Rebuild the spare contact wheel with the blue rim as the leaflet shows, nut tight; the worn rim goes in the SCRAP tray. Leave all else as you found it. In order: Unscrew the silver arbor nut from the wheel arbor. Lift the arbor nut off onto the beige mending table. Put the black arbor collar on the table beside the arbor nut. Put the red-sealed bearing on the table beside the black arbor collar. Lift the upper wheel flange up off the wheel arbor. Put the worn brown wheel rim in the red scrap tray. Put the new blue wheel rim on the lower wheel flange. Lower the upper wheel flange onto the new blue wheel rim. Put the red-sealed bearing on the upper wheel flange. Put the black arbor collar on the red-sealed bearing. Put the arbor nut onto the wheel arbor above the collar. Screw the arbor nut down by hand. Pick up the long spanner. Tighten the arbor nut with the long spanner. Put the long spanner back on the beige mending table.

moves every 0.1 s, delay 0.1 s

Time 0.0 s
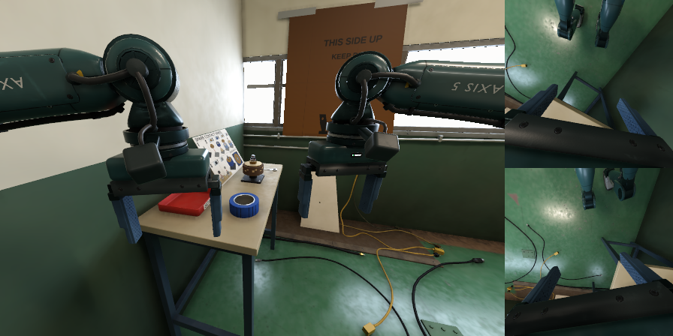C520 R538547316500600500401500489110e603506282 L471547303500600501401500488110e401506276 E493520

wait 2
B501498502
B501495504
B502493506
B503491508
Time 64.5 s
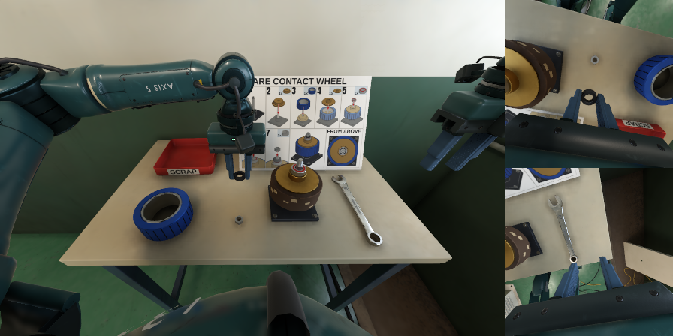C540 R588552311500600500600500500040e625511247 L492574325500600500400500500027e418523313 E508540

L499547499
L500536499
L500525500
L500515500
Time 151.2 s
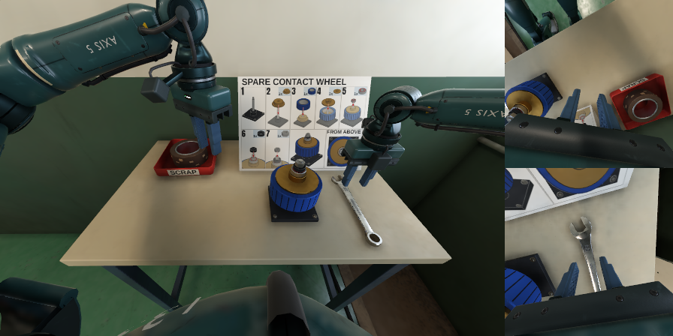C540 R570584332500600500600500499040e613516273 L473552328500600500421500561032e405519306 E508540

L483500501e487503492
L493500501
hold
hold
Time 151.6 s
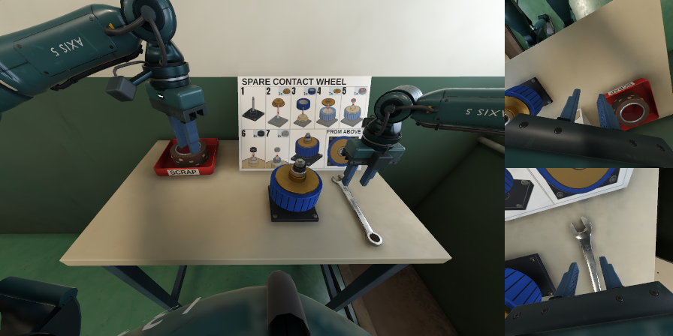C540 R570584332500600500600500499040e613516272 L464552329500600500421500561032e398521302 E508540

hold
R500507496500501500500
R499514492
R499519492500501500500
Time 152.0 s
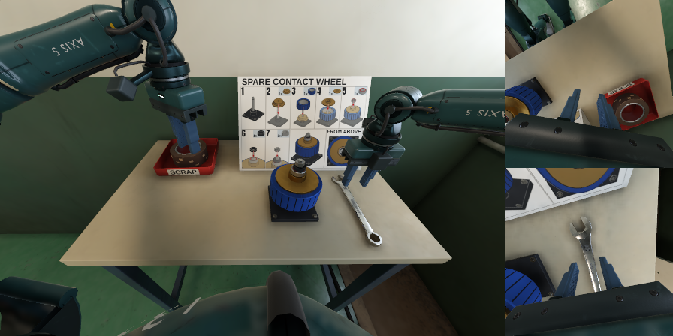C540 R570586331500600500600500498040e614517272 L464552329500600500421500561032e398521302 E508540

R499520493
R500516496
R500511499
R500507500
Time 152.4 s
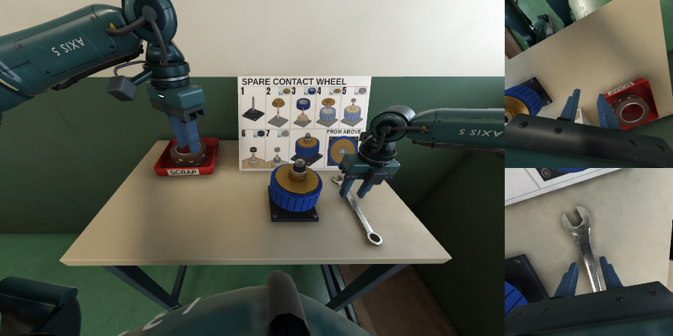C540 R570593329500600500600500498040e615519272 L464552329500600500421500561032e398521302 E508540

R500505500
R500503500
hold
hold
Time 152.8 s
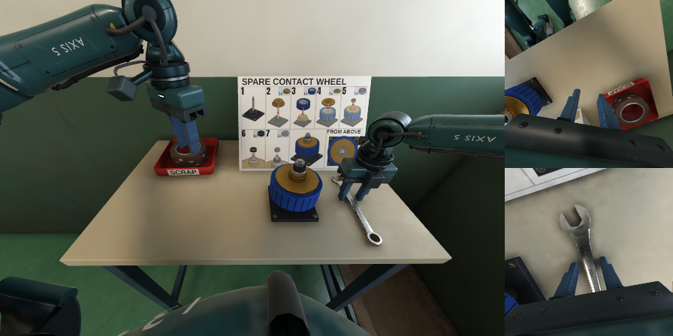C540 R570596329500600500600500498040e615520273 L464552329500600500421500561032e398521302 E508540

R500500500500500500460
hold
hold
hold
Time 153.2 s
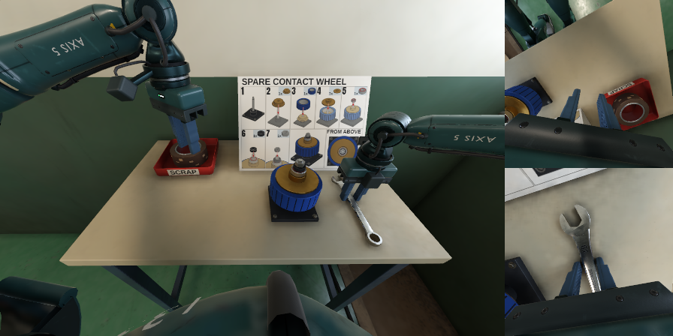C540 R570596329500600500600500498021e615520273 L464552329500600500421500561032e398521302 E508540

hold
hold
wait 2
R500489500
R500477500
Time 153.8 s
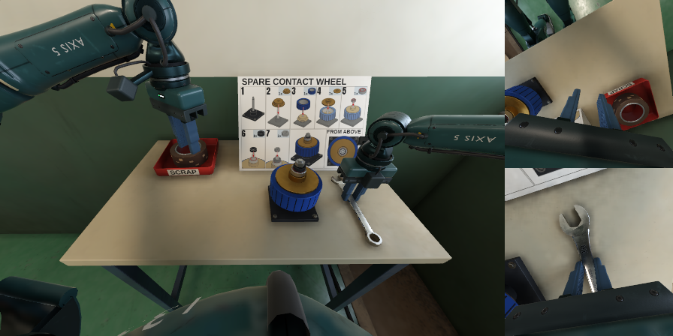C540 R570594329500600500600500498020e615520272 L464552329500600500421500561032e398521302 E508540

R500463500e498483494
R499454500
R493451496500499499500
R487452492500497499500
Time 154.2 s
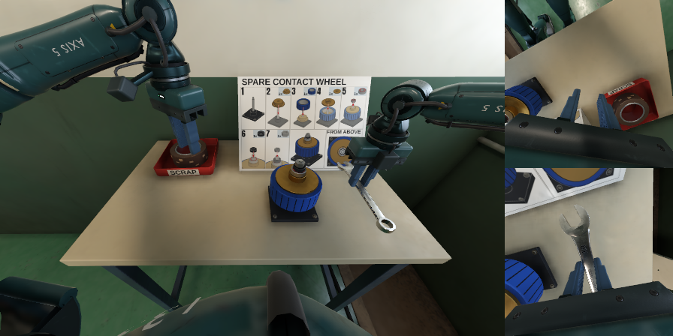C540 R569578328500600500600500498020e614514270 L464553329500600500421500561032e398521302 E508540

R479456486500495500500
R471461481500494500500
R467466479499494500500e487479498
R466470478499494500500
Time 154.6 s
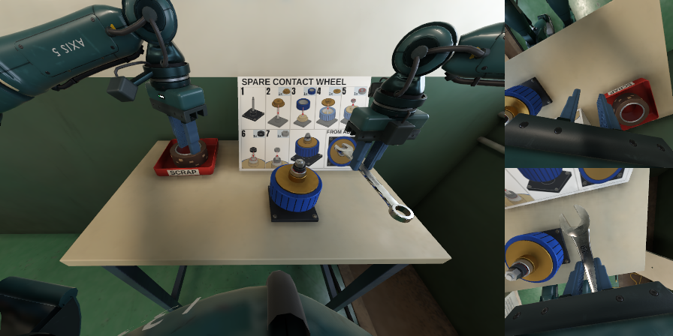C540 R559560321500600501600500506020e611506268 L464553329500600500421500561032e398521302 E508540

R464482476500495500500
R465494476500496501500
R473500481
R482501488
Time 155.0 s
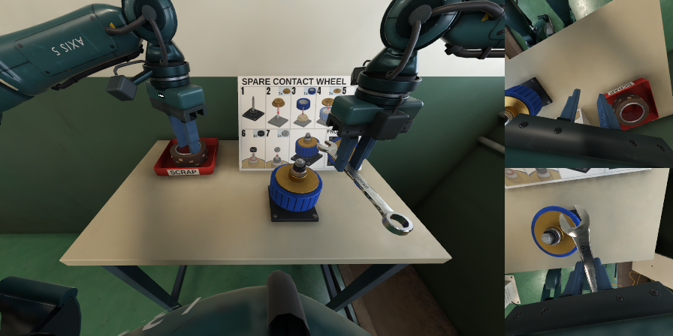C540 R544553311500600501599500513020e606499268 L464552329500600500421500561032e399521302 E508540

R491501494
R497501498500499500500
R500500500
hold
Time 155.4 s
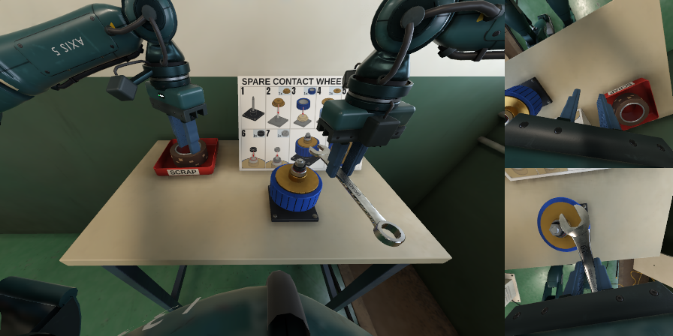C540 R540554309500600500599500514020e604498269 L464552329500600500421500561032e398521302 E508540

R499499499
R495501493
R490502486500501500500
R486503480
R484504478499500500500e494492499
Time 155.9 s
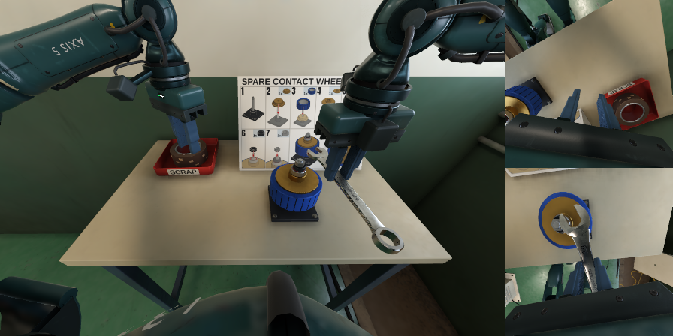C540 R538554306500600501599500513020e603497269 L464552329500600500421500561032e398521302 E508540

R488509484e495495501
R494513493e498500503
R498511500
R498505503
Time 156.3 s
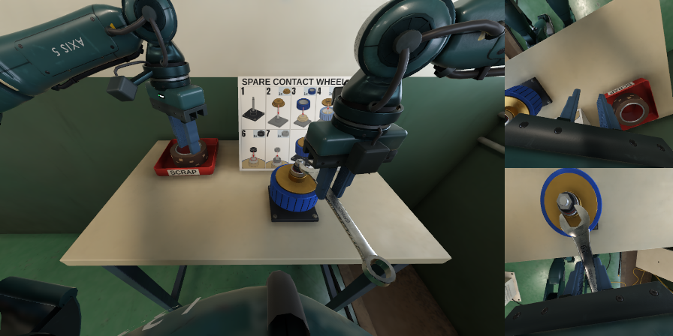C540 R533559299500600500599500513020e601496270 L464552329500600500421500561032e398521302 E508540

hold
R500500501
hold
hold
hold
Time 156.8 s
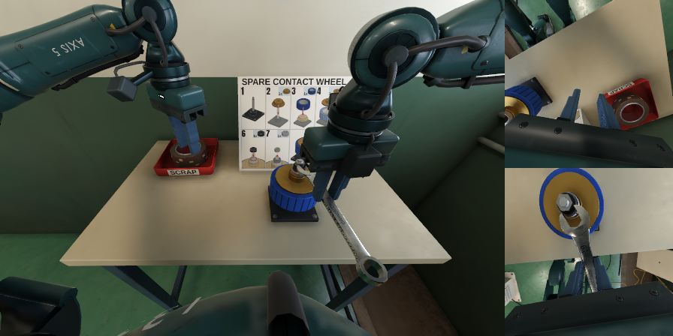C540 R533560300500600500599500513020e600496271 L464552329500600500421500561032e398521302 E508540

R499500501
R498500502
R499499502
R499499502
R500499502
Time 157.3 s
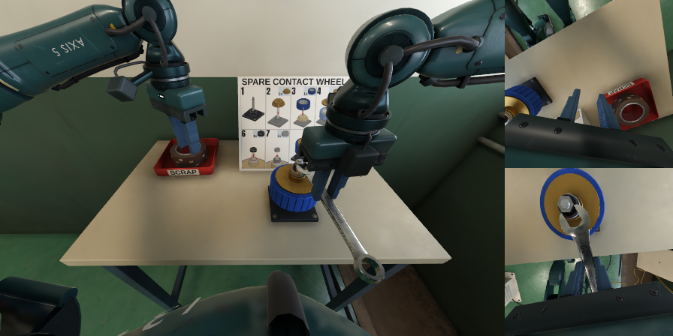C540 R532560301500600500599500512020e600496271 L464552329500600500421500561032e398521302 E508540

R500499503
hold
R501500501
R500500501
R500500502
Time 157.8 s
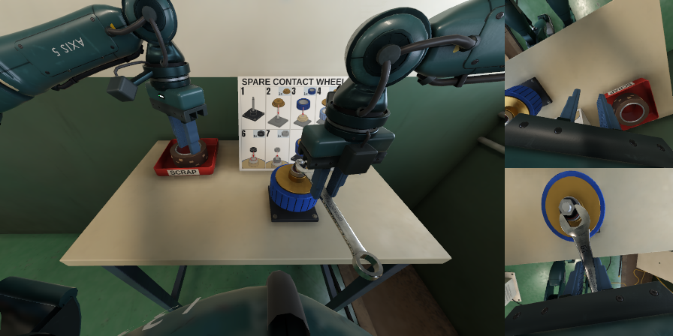C540 R532560302500600500599500513020e600496272 L464552329500600500421500561032e398521302 E508540

R499500503500501500500
R498499504
R498499505
R498500505
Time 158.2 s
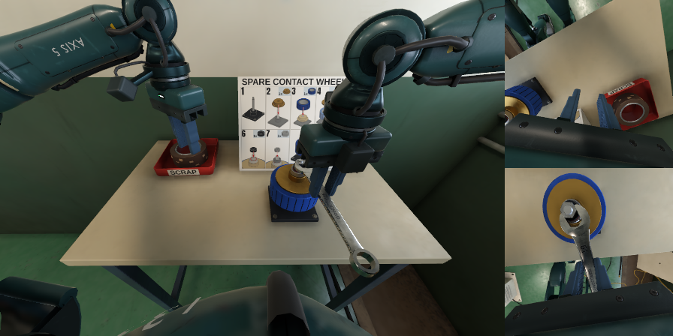C540 R532560303500600500599500513020e599496272 L464552329500600500421500561032e398521302 E508540

R498500505
R498500505
R499499504
R499499502
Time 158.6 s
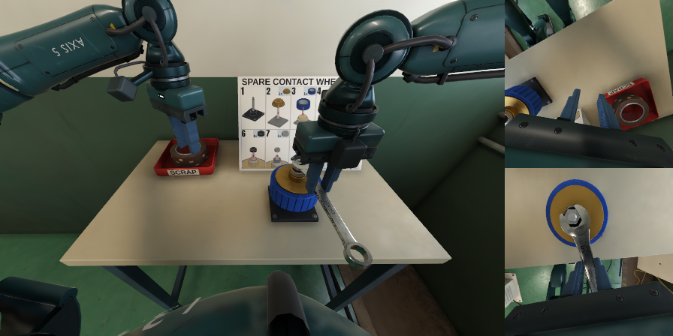C540 R531560305500600500599500513020e598496274 L464552329500600500421500561032e398521302 E508540

R500500501
R500500501
hold
hold
R498500501501504500500
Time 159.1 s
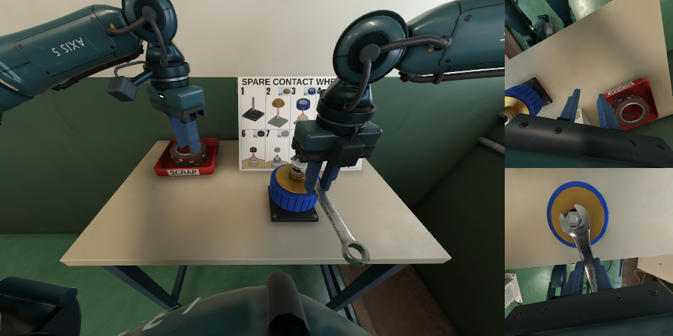C540 R530560305500600500599500513020e597497274 L464552329500600500421500561032e398521302 E508540

R495500500501507500500
R494499500500510500500
R492499501500512500500
R491499501500514500500
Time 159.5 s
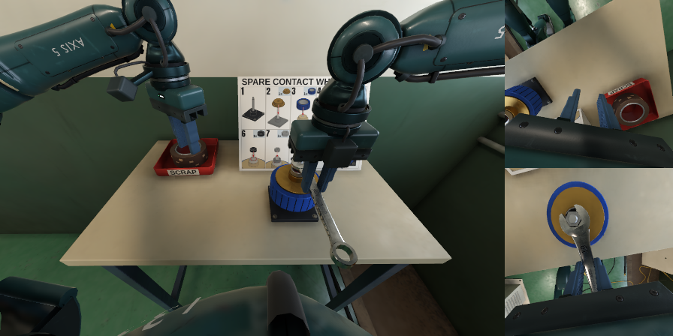C540 R528560305500600500600500502020e596495274 L464552329500600500421500561032e398521302 E508540

R490499501500515500500
R490500502501516500500
R490499502501515501500
R490499503500514501500
